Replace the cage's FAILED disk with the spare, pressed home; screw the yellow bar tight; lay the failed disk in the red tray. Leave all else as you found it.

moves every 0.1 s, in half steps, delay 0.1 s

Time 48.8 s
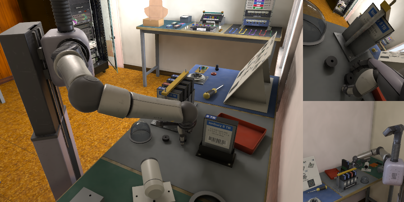C531 R527638413500600500522500598041t513512604i520566606m505565605r492534551e460566369

hold
hold
R498482501
R499460503500498500500
R500428504500486500500
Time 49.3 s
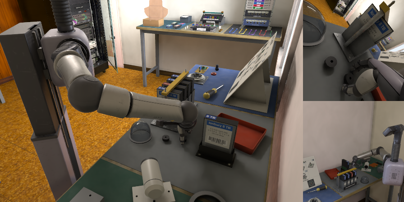C531 R527637413500600500521500598040t513513604i520565605m505566605r492533555e460566369

R501404508500472500500
R504380520500458500500e522480510
R507364532498448501500t500504500i500497500m500496500e537474521
R507360547498440501500i500498500m500499500e551464532
R506364565500436500500i500497500m500498500
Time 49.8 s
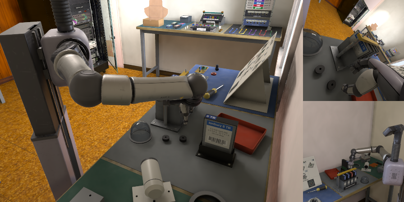C531 R528614417500600500496500600037t513514604i520564605m505564605r492533555e462562370

R501378587500432500500t500503500m500499500
R496398606500428500500t500508499i499496500m500496499r500501498
R489426625498426501500t500501500i500500501m500499500r500501500
R483452636500424500500t500506499i500497500m500497500r500500499
R476480637500424500500t500496501i500501500m500501501r500500501
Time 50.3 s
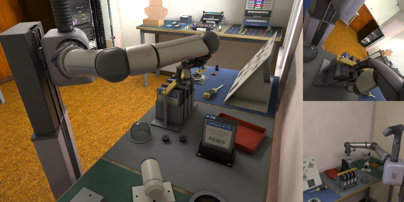C531 R528592437500600500447501585029t513520604i520561605m505561604r492534554e477552383

R475500629500428500500
R478514599501436502500r500500501e551502582
R486520567500446500500
R491516534500466500500
R495508513500482500500
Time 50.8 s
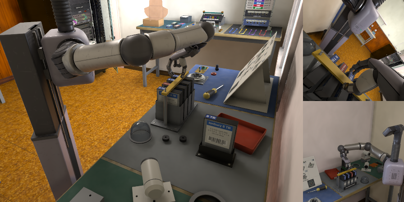C531 R524593459500600500413500550033t513517605i520562605m505562605r492534555e490549402

R495502504
hold
hold
R499512503500502500500
R499526503
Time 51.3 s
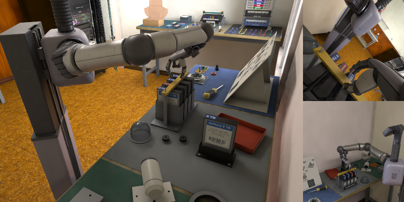C531 R524594460500600500411500546033t513517605i520562605m505562605r492534555e491549404

R499534503
R499532503
R499520503
hold
hold
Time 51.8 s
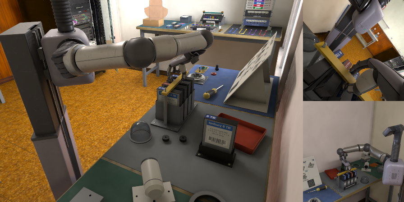C531 R524600460500600500411500547033t513517605i520562605m505562605r492534555e491551404

Rt500505500i500497500m500496500
Rt500506500i500496500m500495500
Ri500496500m500495500
Rt500505500i500496500m500495500
Rt500504500i500496500m500495500
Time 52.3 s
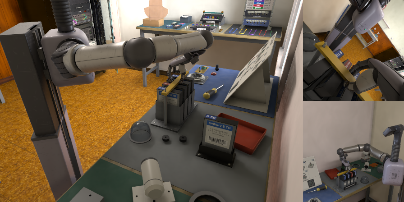C531 R524600460500600500411500546023t513522605i520558605m505557605r492534555e491552404

Rt500504500i500496500m500495500
Rt500499500i500496500m500500499
Rt500504499i500499500m500498499
Rt500510497i500498499m500496498r500500499
Rt501515495i499496498m500494498r500500497
Rt501515496m500494498
Ri499495499
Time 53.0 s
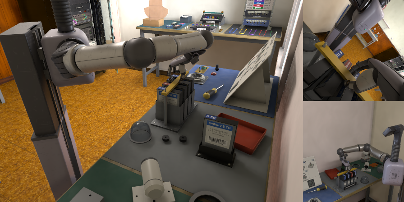C531 R524600460500600500411500547018t513524604i520555605m505555605r492534554e491552404

Rt501512497r500500498
R498488501i500494499m499493498r500500498
R498478501r500500498
R496466502
R496462502r500500498
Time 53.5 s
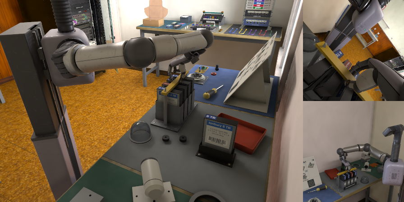C531 R524599460500600500411500547018t513525605i520555605m505555605r492534551e491551404

R497462503
R499466503
R499476503t501513496r500501498
R498486501
R496494502
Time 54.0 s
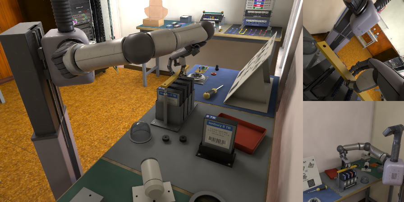C531 R524592460500600500411500547018t513525605i520555605m505555605r492534548e491548405

hold
Ri499494498r499501499
hold
R497494499500508500500
R498484494500520500500
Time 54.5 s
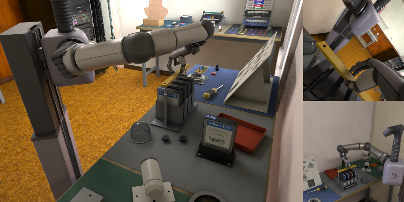C531 R524591460500600500411500547017t513525605i520555605m505555605r491536547e491548405

R497478473500542500500
R497474443499566498500
R491478410499582498500e427510388
R486484382502588499500
R476492364502584499500
